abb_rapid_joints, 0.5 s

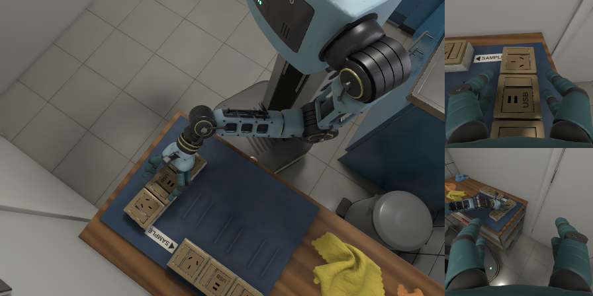R joints -11 43 53 133 -71 93 -121, 359 -300 408, 52 70 -49, 82 -57 5, 112, tips 19 -66 131, 19 66 131, -19 66 131, -19 -66 131. L joints -3 1 -29 103 -42 -64 143, 516 134 81, 76 26 -60, 32 -95 0, 81, tips 19 50 131, 19 -47 132, -19 -48 132, -19 50 132. Torso joints 736. Base. Camera 463 344 987, -15 -23 -96, -86 51 2
T_ROB_R: MoveAbsJ [-10.5,42.6,53.3,133.3,-71.2,93.4,-120.7], vmax, fine, tool0;
T_ROB_R: g_MoveTo 111.7;
T_ROB_R: Set_thumb [18.6,-65.8,131.2];
T_ROB_R: Set_index [18.6,65.7,131.2];
T_ROB_R: Set_middle [-18.6,65.7,131.2];
T_ROB_R: Set_ring [-18.6,-65.7,131.2];
T_ROB_L: MoveAbsJ [-2.8,0.6,-28.9,102.6,-41.7,-64.5,143.4], vmax, fine, tool0;
T_ROB_L: g_MoveTo 80.8;
T_ROB_L: Set_thumb [18.6,49.7,131.3];
T_ROB_L: Set_index [18.6,-47.3,131.5];
T_ROB_L: Set_middle [-18.6,-48.1,132.1];
T_ROB_L: Set_ring [-18.6,49.9,131.5];
Set_torso [735.7];
Set_base [0.0,0.0,0.0];

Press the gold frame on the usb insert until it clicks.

T_ROB_R: MoveAbsJ [-10.5,42.7,53.3,133.3,-71.1,93.4,-120.7], vmax, fine, tool0;
T_ROB_L: MoveAbsJ [3.7,1.5,-31.6,114.4,-28.1,-71.8,125.4], vmax, fine, tool0;
T_ROB_L: g_MoveTo 94.4;
T_ROB_L: Set_thumb [18.6,55.7,130.9];
T_ROB_L: Set_index [18.6,-55.0,131.0];
T_ROB_L: Set_middle [-18.6,-56.0,130.9];
T_ROB_L: Set_ring [-18.6,56.5,131.2];
Set_base [0.0,-0.1,0.0];
